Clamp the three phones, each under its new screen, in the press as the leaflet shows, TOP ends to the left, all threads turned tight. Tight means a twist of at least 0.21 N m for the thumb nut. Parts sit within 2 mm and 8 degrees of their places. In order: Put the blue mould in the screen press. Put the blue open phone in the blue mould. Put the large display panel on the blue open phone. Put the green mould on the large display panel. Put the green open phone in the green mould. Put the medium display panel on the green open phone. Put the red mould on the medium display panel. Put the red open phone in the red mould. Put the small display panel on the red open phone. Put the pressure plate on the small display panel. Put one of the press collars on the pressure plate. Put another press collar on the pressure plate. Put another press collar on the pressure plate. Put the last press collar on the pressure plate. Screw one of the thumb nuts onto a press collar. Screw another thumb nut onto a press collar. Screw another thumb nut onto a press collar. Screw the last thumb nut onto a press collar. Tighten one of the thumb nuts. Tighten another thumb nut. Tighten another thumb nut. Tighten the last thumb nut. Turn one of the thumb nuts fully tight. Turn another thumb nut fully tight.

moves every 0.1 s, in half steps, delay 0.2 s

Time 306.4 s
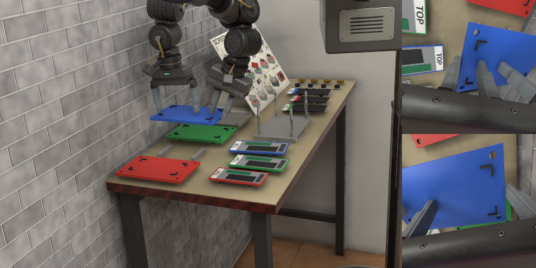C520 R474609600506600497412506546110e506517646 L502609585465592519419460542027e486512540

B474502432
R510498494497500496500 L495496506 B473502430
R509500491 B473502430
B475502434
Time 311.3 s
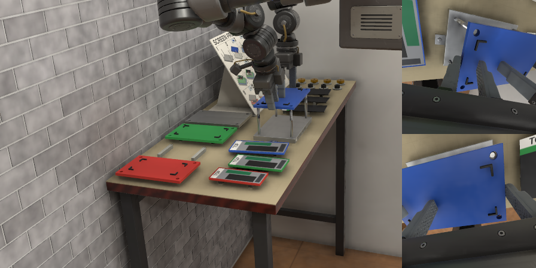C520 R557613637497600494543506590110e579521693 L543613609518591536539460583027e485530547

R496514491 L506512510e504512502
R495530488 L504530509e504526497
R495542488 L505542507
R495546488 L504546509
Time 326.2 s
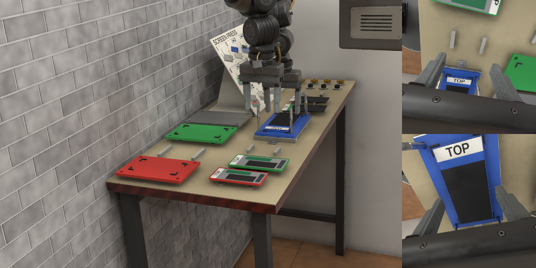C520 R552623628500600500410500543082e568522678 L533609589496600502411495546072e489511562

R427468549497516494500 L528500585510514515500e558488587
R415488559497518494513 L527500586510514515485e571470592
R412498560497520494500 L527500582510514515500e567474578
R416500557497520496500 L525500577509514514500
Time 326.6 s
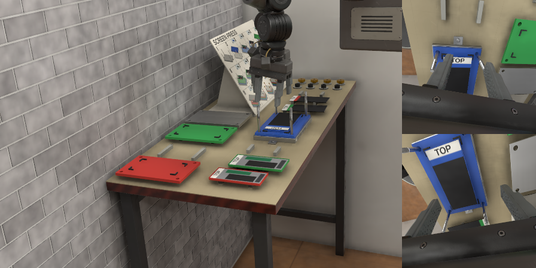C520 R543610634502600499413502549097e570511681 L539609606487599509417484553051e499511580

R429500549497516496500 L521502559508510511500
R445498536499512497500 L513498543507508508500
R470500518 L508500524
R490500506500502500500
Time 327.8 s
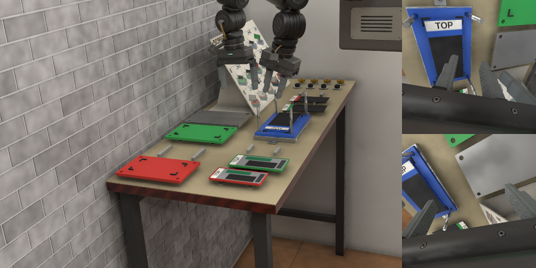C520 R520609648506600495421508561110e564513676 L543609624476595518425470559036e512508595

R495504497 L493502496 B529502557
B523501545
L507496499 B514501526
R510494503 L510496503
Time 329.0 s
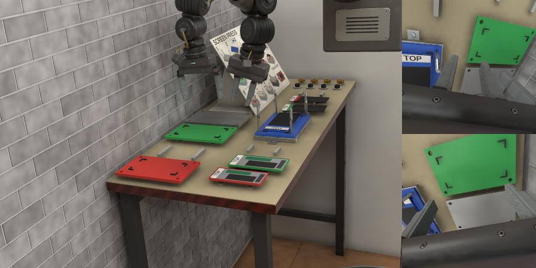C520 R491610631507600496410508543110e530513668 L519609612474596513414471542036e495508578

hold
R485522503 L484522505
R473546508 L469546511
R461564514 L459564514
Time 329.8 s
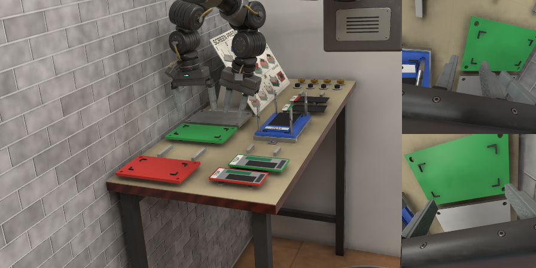C520 R485621633508600496410509543110e528522661 L511621615474596512414471542036e493518574

L494510503
hold
R500500500
hold
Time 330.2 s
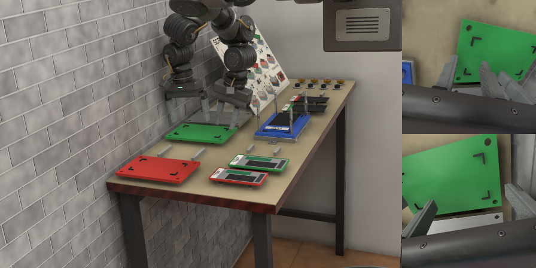C520 R480628635508600496410508543110e528529654 L506628617474596512414471541036e492524573

R500500500500498500500
hold
hold
R496508495 L502506492e497502496
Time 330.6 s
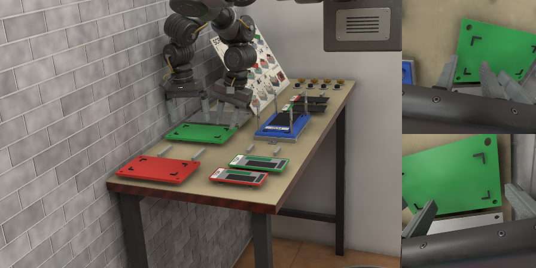C520 R480628635507600496410508543110e528529654 L506628617474596512414471541036e492524573

R490514488 L502514483e497506494
R492520489 L501520485e498514495
R497522494502500501500e505530482 L499522493e500516496
R500524500 L500522500e502516501
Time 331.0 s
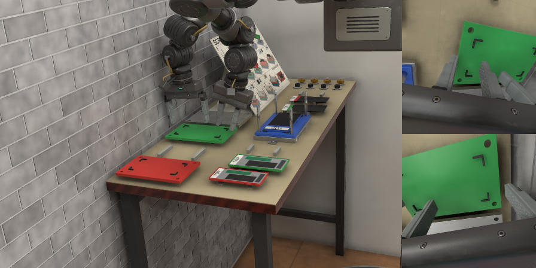C520 R479630634507600496410508543110e528531651 L507629615473596512414471541036e491525572

R504522502 L501520503
R504512500 L495514504
R507504495 L490504506
R510500494 L486500506
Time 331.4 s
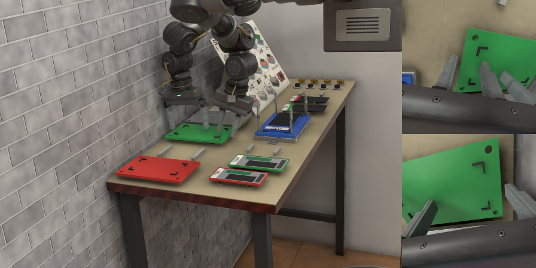C520 R479634633507600497410508543110e528536648 L507634615474596512414471541036e492528572

R510500494 L487498507
L488500505
R508500493
L491498504
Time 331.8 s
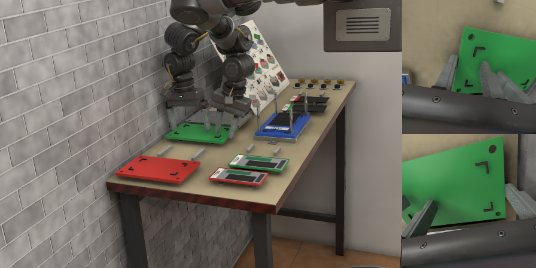C520 R480635633506600498410507543110e528536650 L505635615474596512414472542037e491529572

hold
R508502493
R511490492 L494486503
R515470490 L497466501
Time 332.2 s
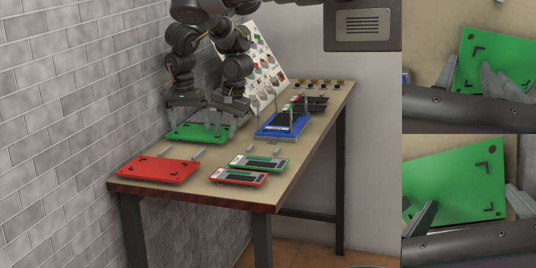C520 R480635633505600498410506543110e528536651 L505635616475596512413473542038e491529571

R520446488 L501444498
R525428486 L509426496e495440502
R533418484 L515416492
R541416478 L523412490
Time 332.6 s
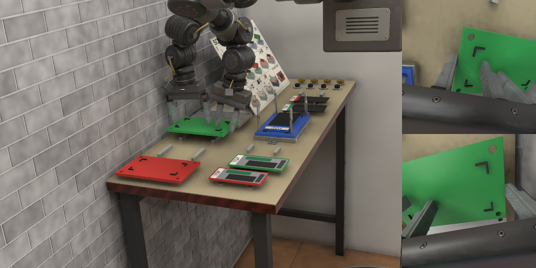C520 R481627632505600498410506543110e528531655 L506628615475596512413473542038e491525571

R542426477 L524422488
R538442479 L521440491e511446510
R529462484 L512460495
R517482489
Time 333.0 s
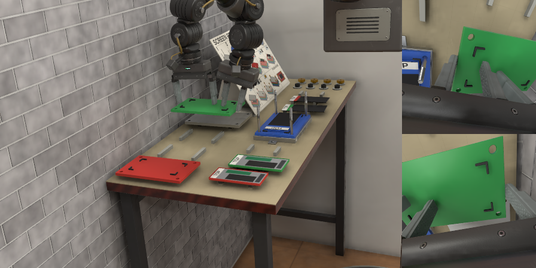C520 R487612629505600498410505543110e529518663 L513612612475596512413472542038e491512572

hold
L491496504
hold
hold
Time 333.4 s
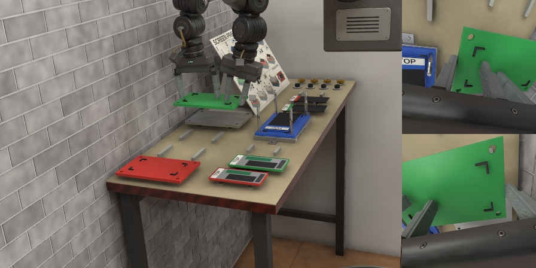C520 R489608628505600498410506543110e529514665 L514608611475596511413473542038e492507573

B498500498
B489500486
B475501470
R517498498 B462501458
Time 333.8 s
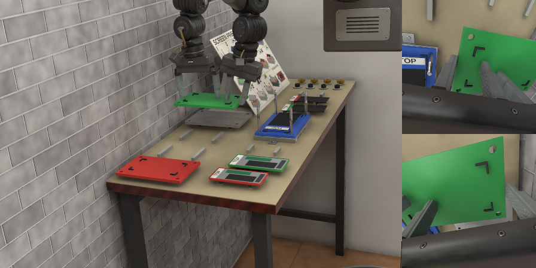C520 R490608629505600498410506544110e530514666 L515608612475596512414473543038e493507573

L508492506 B455501454
B454501450
B459501455
B471500469
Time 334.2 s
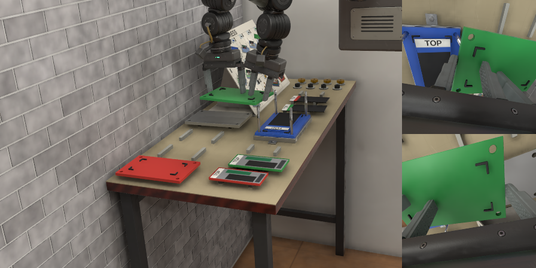C520 R514608640505600497418506557110e555515670 L537608619477596515421473555038e506507583

B488499488
R494508495 L480504508
hold
L490498506504498502500
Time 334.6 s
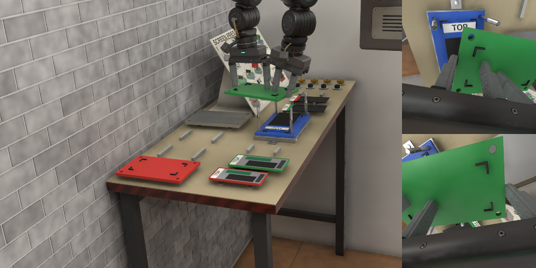C520 R529608642504600497422505563110e576515669 L550608619478596517425472561038e519507588

hold
R514496491
hold
hold
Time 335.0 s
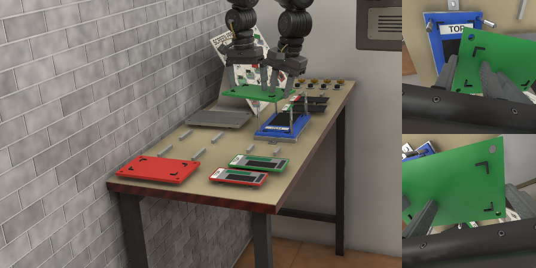C520 R528608642505600497422506563110e575515669 L549608620478596517425473560038e518507587

hold
hold
hold
R518500491496510498500 L494496499503512504500 B500500500
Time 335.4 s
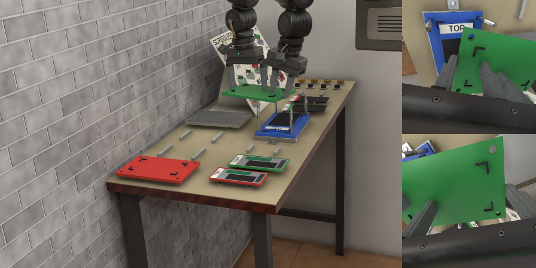C520 R528608643505600497423506563110e576515669 L548608620479596517425473560038e518507588

R524500492496524498500 L491498491504524502500
R530502491497532496500 L489498487505532503500
R532502490497534496500e513502527 L490498485505536503500
R536500487496536498500e516494529 L491498486504538502500
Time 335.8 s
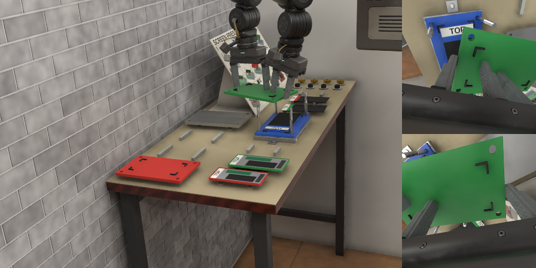C520 R531608643504600496430506571110e577515672 L549608618481596519432473569038e516507586

R538500488496538498500e516494529 L490498488503538504500
R536500487496538498500e517508527 L489498490503538504500
R534500486496538498500e516514529 L489498492504538502500
R533502484496538498500e514514525 L489498494504538500500
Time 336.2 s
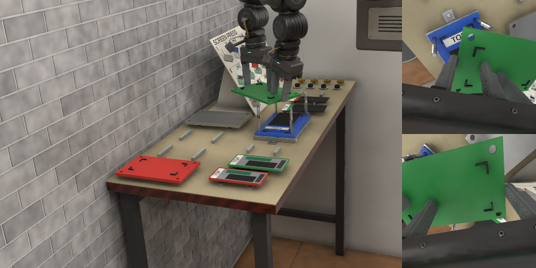C520 R537608643503600495452506587110e580515678 L547608614487596524454473584038e510508579

R533500484496538498500 L490496497506538501500
R534500482496536498500e512504520 L492498498505538503500
R533500481496536498500e509492514 L491500500504538502500
R533498481496538500500e511494517 L492496503504538500500
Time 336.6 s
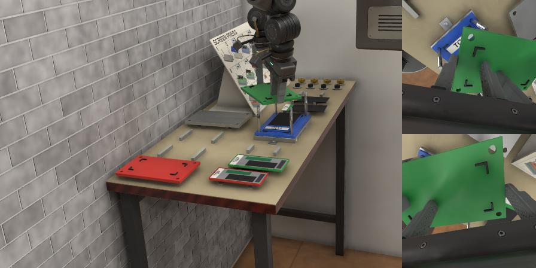C520 R543609642501600495478506597110e584517683 L546609611494596527478472594038e504509570

R531500480496538500500 L493496505504538500500
R531500480496536500500 L495498506504538500500
R529500479496536500500 L495498509504538500500
R530498477496538500500 L495498509504538500500
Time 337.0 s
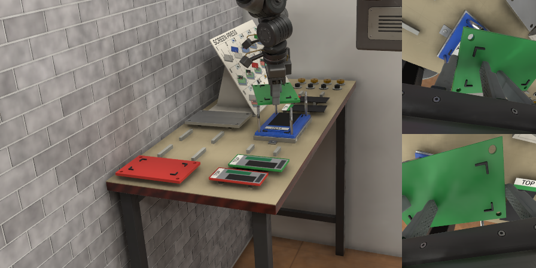C520 R550609640499600494505506600110e586517686 L544609610502596527505473596038e499511561

R528498476496538500500 L497496510504538500500e493498483
R526498477497534501500 L498496512505534498500
R519500481497528501500e497496501 L500496513505530498500
R511500483496518500500e498490499 L503498511504518497500
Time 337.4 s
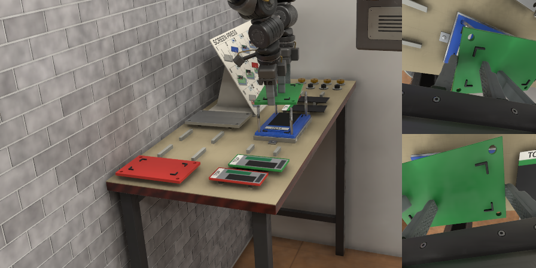C520 R556609637498600494532506595110e588519689 L542609610509596526530473591038e497512556

hold
hold
L506496510504500500500
hold
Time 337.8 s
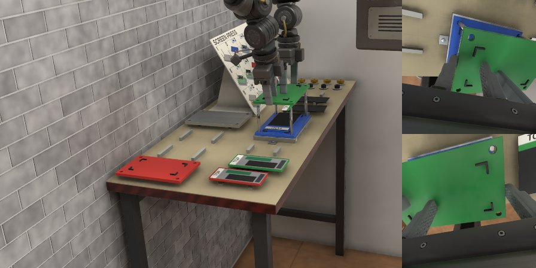C520 R559609636498600494542506591110e588518689 L542609611512596525540472587038e496511555

R496496491 L505496507
L505498507
R496500491 L504502509
R495506493498502504500 L506506510504502497500
R497510494 L506508510
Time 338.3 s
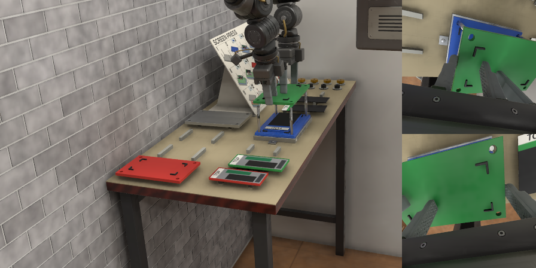C520 R559609636498600494542506591110e588518689 L542609611511596525540472587038e496511555

R496510491 L506508510
R496510491 L504510509
R496510491 L505508507
L507506508
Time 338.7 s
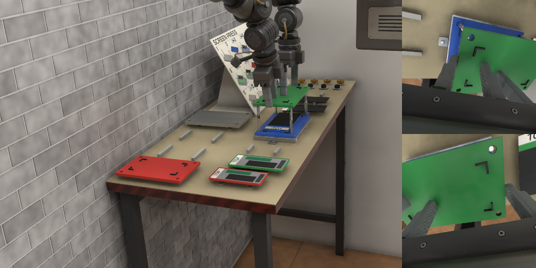C520 R559611636497600495543506590110e588519689 L542611611512596525541472587038e496513555

hold
L507498508
R496498491
hold
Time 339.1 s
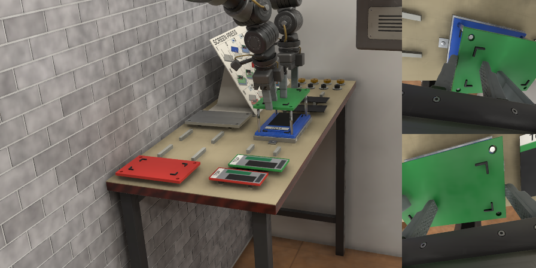C520 R559613636497600495543506590110e588520688 L542613611512596525541472587038e496515555

R496506491 L505502507
R496520491 L505518507
R496536491 L507536508
R496546491 L507546508
R496550491 L505550507
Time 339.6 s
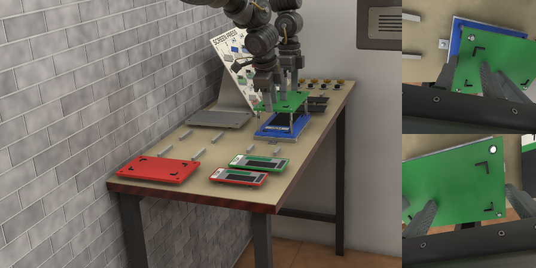C520 R559616636497600495543506590110e588522688 L542616611512596525541472587038e496516555

R496550491 L505548507
R496544491 L505542507e506534505
R496530491 L507530508e504524505
R497518492 L507516508
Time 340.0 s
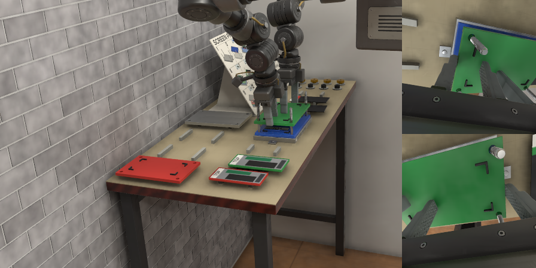C520 R559626636497600495543506590110e588530687 L542626611512596525541472587037e497525556

L507506508
hold
hold
hold
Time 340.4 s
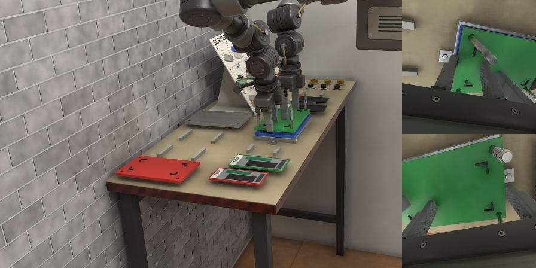C520 R559630636497600495543506590110e589534687 L542630611512596525541472587038e497529556

R500498500 L501496498
R504498509 L497496489
R504498509 L497498489
hold
hold
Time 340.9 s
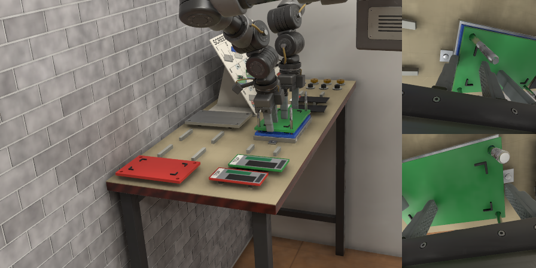C520 R559630637497600494543507590110e590534688 L542629610513596526541471587036e497529554

hold
R503484506500500500496 L496476491
R509466514 L490456477499500502510
R517456532501498498500 L481454447494500503500
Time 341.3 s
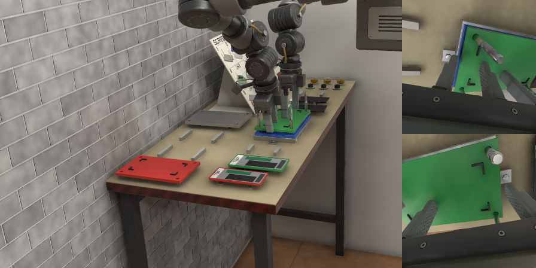C520 R559630638496600493542508590110e590534689 L541629610513596527541471587036e496529553

R527460548501498498492 L474468416488500505522e481452454
R535474566504496497500 L468484397485500508500
R542492574504496497493 L466496389482500509515e485484438
R545506578505496496500 L465504387482500509500e484500428
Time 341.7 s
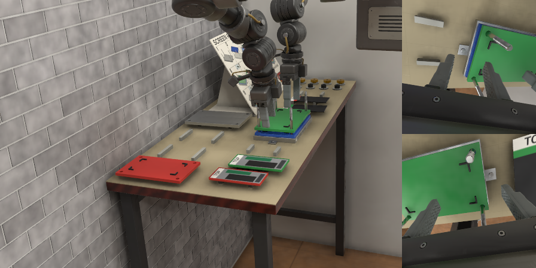C520 R563622644497600494542507591098e594527694 L538621599511597523541475588054e493520546

R542516574505496496490e549496539 L466510392482502509510e486516423
R536528564505496498500e541504529 L469522400483502507500e495524436
R528536553505496498500 L471534413483500507506e497534446
R522540539 L479540432486500506500e501538464
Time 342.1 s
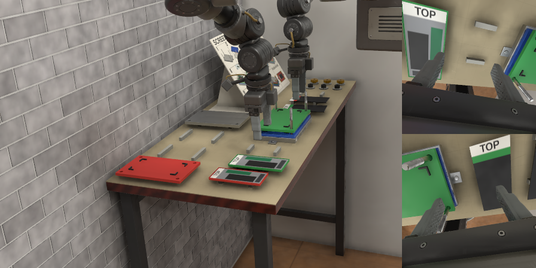C520 R571622659499600497539503592081e605525704 L530622576505599511542488590079e490520532

R515536528503498499500 L485540451488500505500e501542471
R509522514 L492526473
L497510489
hold
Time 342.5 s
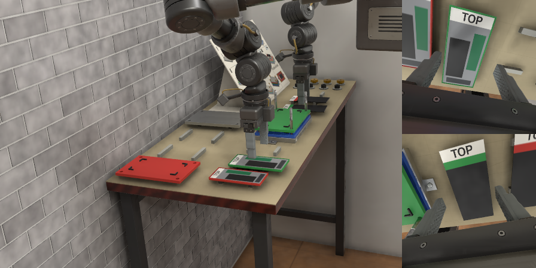C520 R576630668500600499537500593081e611529707 L526629562501600501543499590085e490527522

hold
hold
R505514498 L502514501
R509526496 L504526502
